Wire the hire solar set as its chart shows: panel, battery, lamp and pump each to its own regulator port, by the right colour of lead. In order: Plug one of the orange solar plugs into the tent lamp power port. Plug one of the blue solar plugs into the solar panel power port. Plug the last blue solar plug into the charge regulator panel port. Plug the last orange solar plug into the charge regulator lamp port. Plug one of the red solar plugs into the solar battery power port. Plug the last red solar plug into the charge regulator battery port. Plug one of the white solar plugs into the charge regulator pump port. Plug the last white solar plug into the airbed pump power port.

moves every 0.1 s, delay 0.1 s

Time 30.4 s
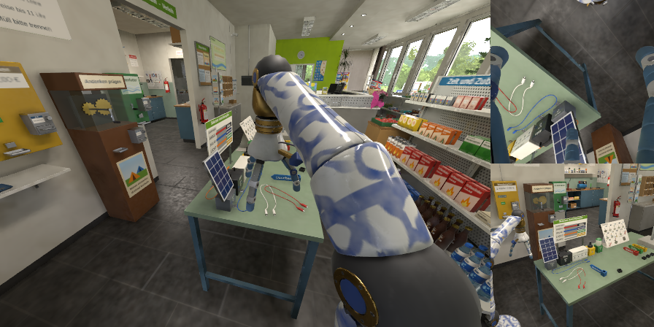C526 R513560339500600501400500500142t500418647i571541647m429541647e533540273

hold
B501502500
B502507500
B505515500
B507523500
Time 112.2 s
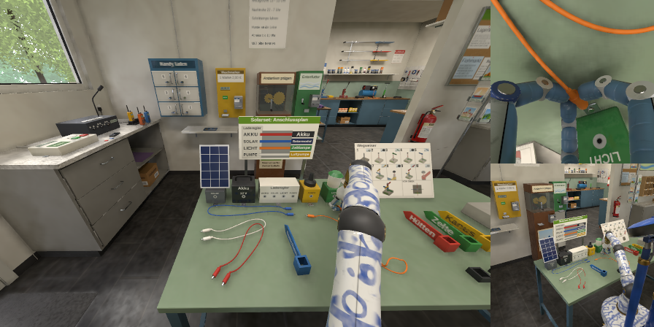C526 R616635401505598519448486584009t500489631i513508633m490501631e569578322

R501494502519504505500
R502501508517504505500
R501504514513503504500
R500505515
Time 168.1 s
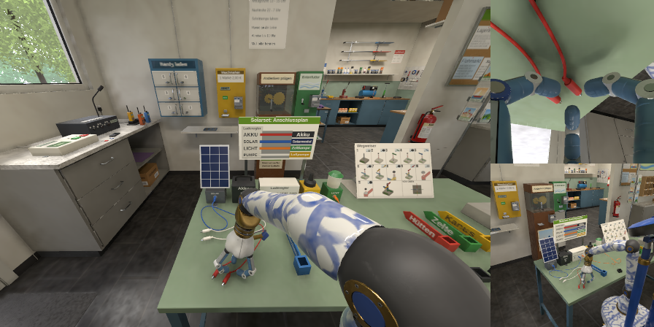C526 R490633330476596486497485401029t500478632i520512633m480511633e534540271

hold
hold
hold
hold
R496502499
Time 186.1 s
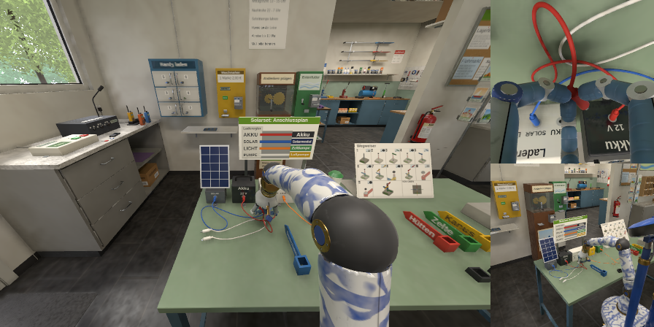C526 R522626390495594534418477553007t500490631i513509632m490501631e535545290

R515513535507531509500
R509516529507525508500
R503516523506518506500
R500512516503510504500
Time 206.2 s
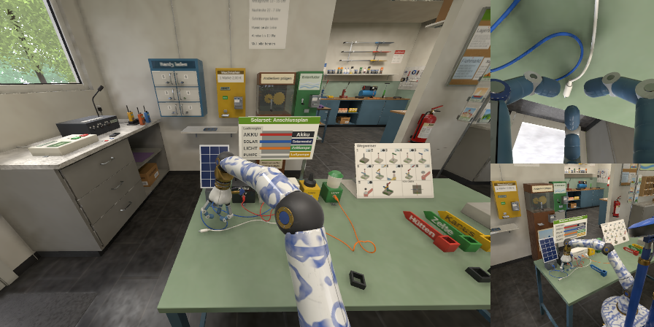C526 R470625378481598491498491400030t500477633i519511633m480511633e527561315

R482521497498478504500
R490518498499487503500
R493512498
R496507499
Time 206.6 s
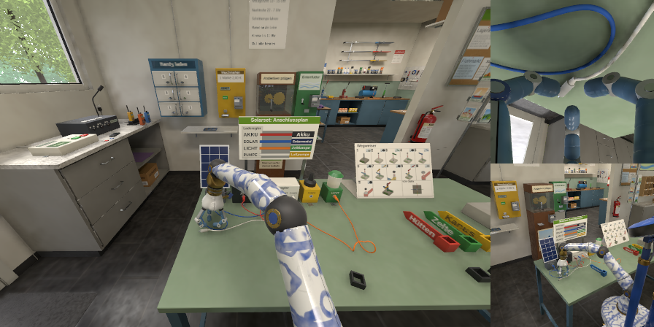C526 R463633377480597483527488404030t500477633i519511633m480511633e523570322

R499503499
hold
hold
hold
hold
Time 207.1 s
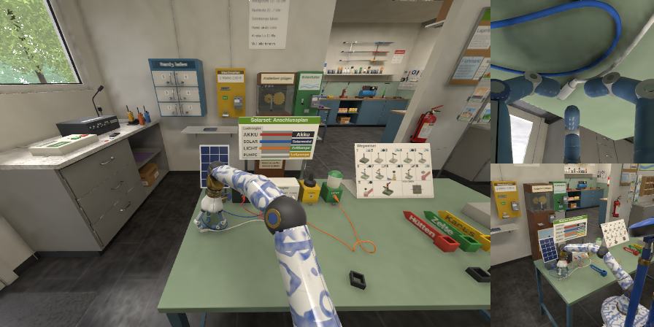C526 R462635377480597483526488404030t500477633i519511633m480511633e523570322

R498501497
R495504495
R495506494
R496508495500499499500
R498508497
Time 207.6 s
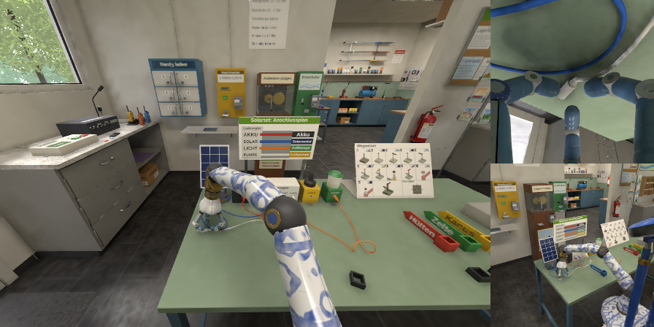C526 R461636375480597483526488404030t500477633i519511633m480511633e523569322

R499508499500500500500t500502500i498498500m502499500
R500505500t500504500i496497500m504498500
R500502500t500504500i496497500m504498500
Rt500504500i495498500m504498500
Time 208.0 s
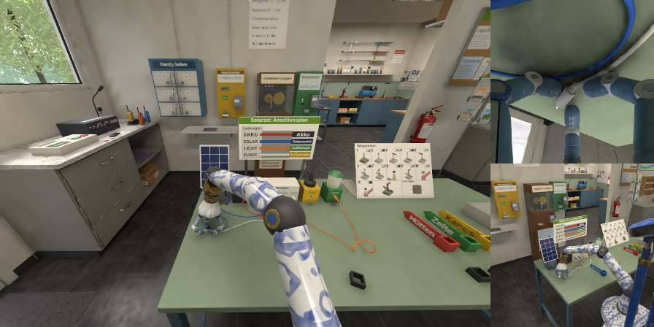C526 R460639374481597483527488404026t500479633i518510633m481511633e522570322

R500501500t500504500i495498500m504497500
Rt500504500i495498500m504497500
R500501500t500504500i496497500m504497500
R500501500t500499500i496497500m505497500
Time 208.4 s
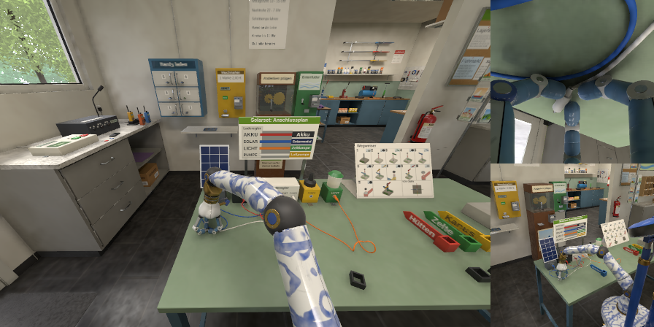C526 R460640374481597483527488404016t500483633i513508633m486508633e522570322

R500502500i495497499m505497499
Ri495497499m505496499
Ri496497500m505497500
Ri496497500m504497500
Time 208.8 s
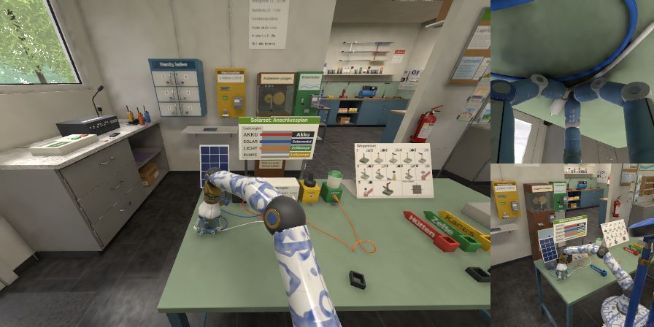C526 R460640374481597483527488404009t500483633i508505633m491506633e522570322

Ri496497500m505497500
Ri495497499m505497499
R500500498i495497499m506497499
R500500496i494496498m506496498
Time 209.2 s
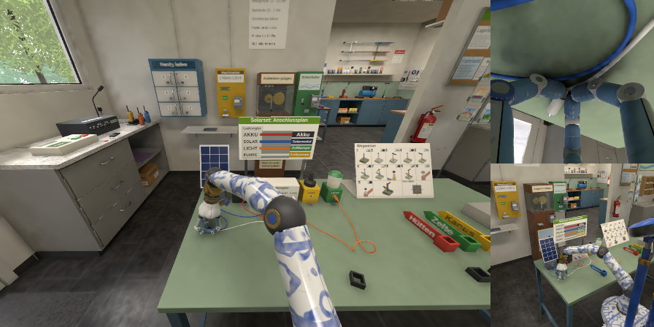C526 R460640374481597483527489404006t500482633i507504634m494504634e522570322

R500500493t500503499i497499497m503499497
R500500490t500506498i493498495m507497494
R500500488t500507497i493498494
R500500488i492497495m508496494
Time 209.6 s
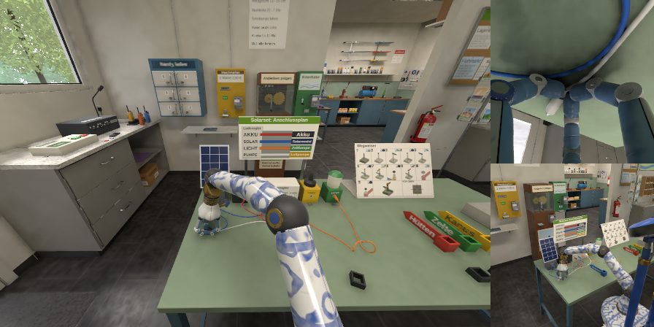C526 R460640371481597483527489404004t500482633i506502634m494502634e523568320

R500499491i492496494m508496494
R500499494t500505497
Rt500503498i497499496m503499496
Rt500497499i506505498m493505498
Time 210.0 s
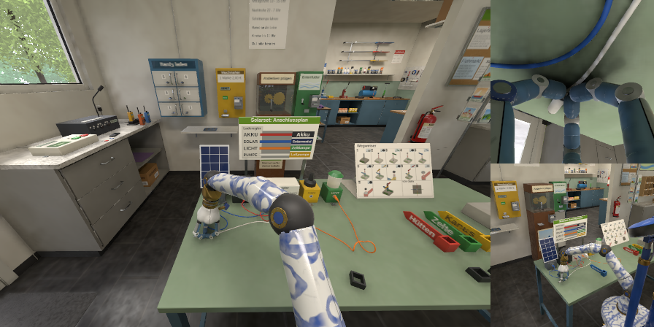C526 R460640367481597483527489404003t500484633i506502633m495502634e525565318

Rt500494501i513508500m486509499
Rt500493501i514508500
Rt500495500i510506501
Rt500498499
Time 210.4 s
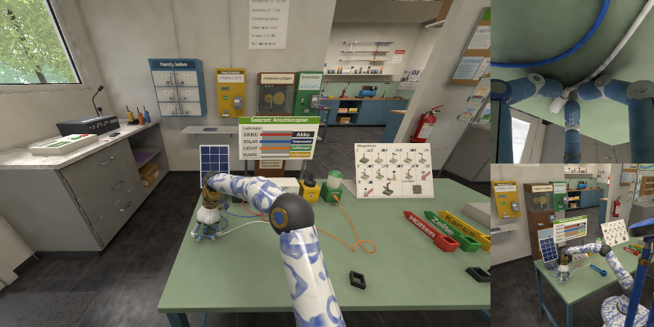C526 R460640367481597483527488404022t500479633i515509632m485509632e525565318

Rm498501500
hold
hold
hold
hold
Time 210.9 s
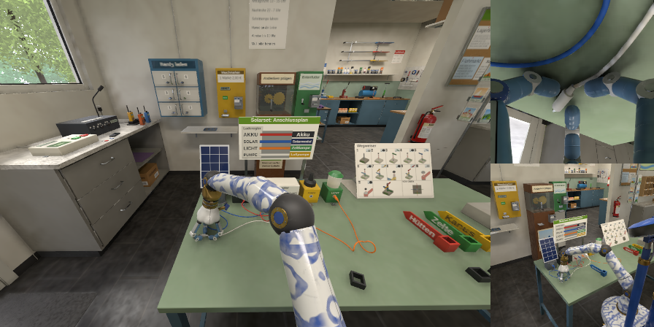C526 R460640367481597483527488404030t500477632i520512632m480511633e525565318

hold
R500499499
hold
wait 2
R500493500
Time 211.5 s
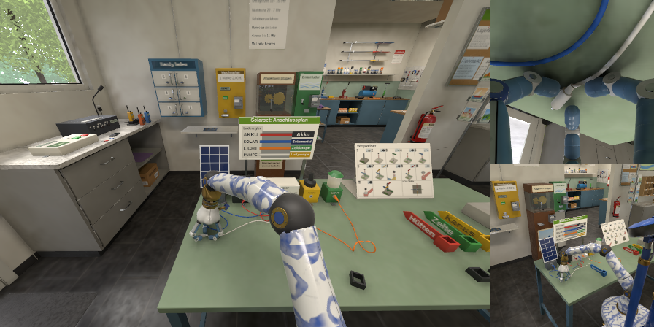C526 R460640367481597483527488404030t500477632i520512632m480511633e525565318

R500487501500501500500
R500489501501507499500
R500495500500513499500
R500497499500521499500
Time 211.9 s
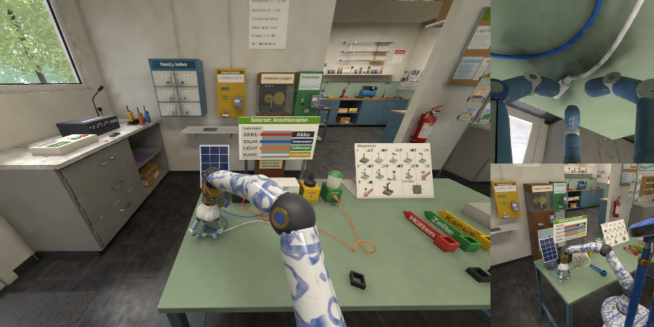C526 R460636367481597484522489403030t500477632i520512632m480511633e525563317

R501497500500527498500
R501498499500530498500
R500498499500530499500
R501498499500530500500
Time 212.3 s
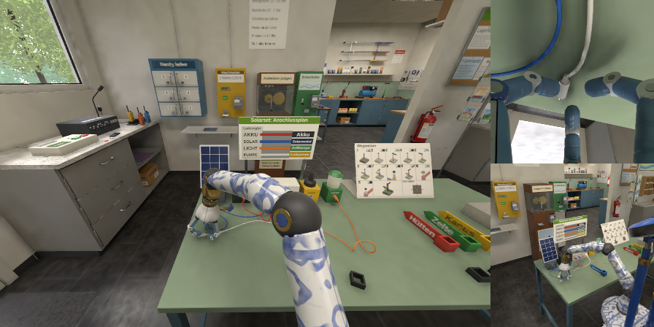C526 R460635367478597492485488402030t500477632i520512632m480511633e525559311

R501498500500530501500
R501499500500530502500
R501499500499529503500
R501500500499524502500
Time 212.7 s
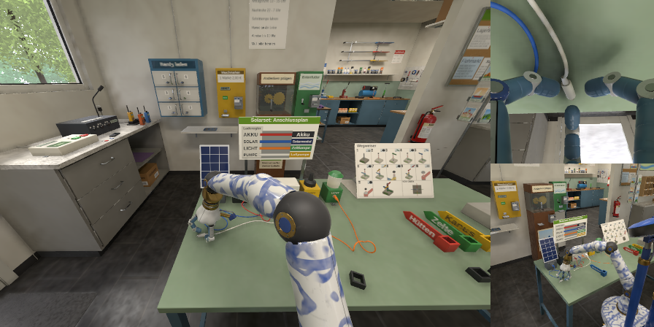C526 R460634368475597502443488419030t500477632i520512633m480511633e525554305

R501500500499517502500
R500499500500509501500
hold
R500500500
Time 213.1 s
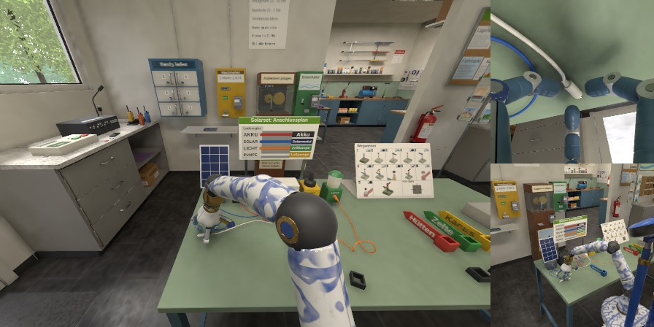C526 R461634368474596508424485437030t500477632i520512633m480511633e524551301

hold
R500500501
R497502502
R495504504
R494507505
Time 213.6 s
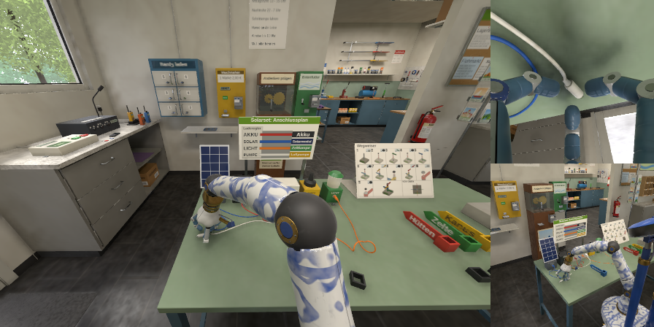C526 R460635368474596508424485437030t500477632i520512633m480511633e524552302

R495509504
R497509502
R499507501t500503500i498499500m502499500
R500505500t500506500i496497500m504497500
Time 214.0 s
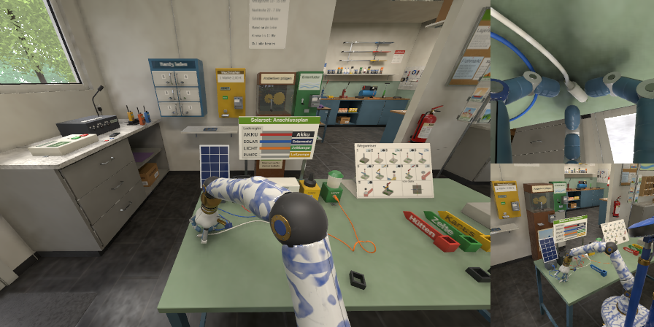C526 R458638370474596508424485437030t500477632i520512633m480511633e523554304

hold
R501501500t500504500i496497500m504497500
R500501500500499500500t500503500i496498500m505498500
R500501500t500503500i496498500m505498500
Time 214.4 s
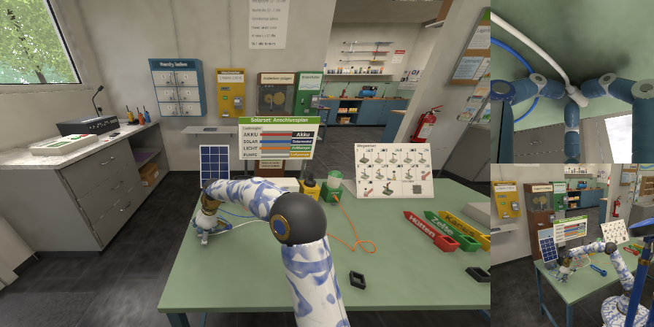C526 R458640370474596509424485437020t500482632i516509633m484509633e522554305

R500501500t500503500i496498500m505498500
R500502500t500504500i499500500m500500499
Rt500504500
Rt500505500i500500499m500501499
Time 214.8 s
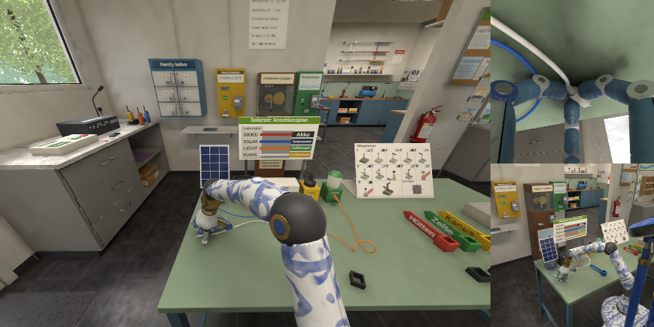C526 R458640370474596508425485436014t500485633i514508633m487507633e522554305

Rt500500499m501500500
Rt500502498i495497497m505498498
Rt500504496i492494495m508496495
R500500499t500506496i489493493m510495493
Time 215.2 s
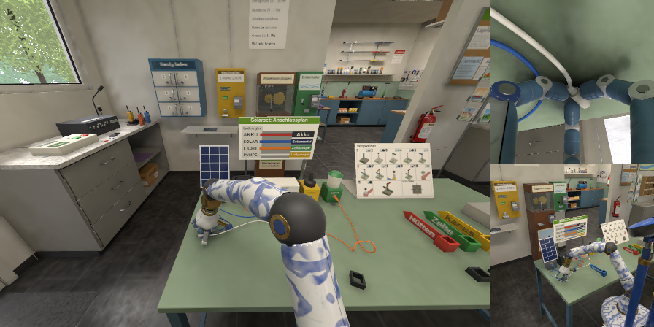C526 R458640370474596508425485436013t500487632i514509633m487507633e522554305

R500494499i490494494
R501486500500501501500m509498495
R504475501500505500500
R510466503500509500500
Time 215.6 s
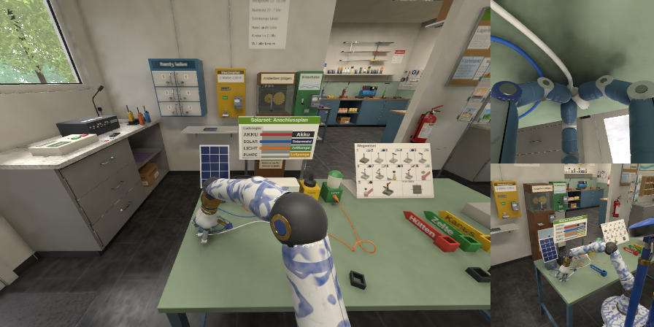C526 R458638370474596508424485437009t500490631i513509632m489502630e523553304

R526467506499515500500
R543475509499520500500
R553486511500521499500
R556495512500521500500
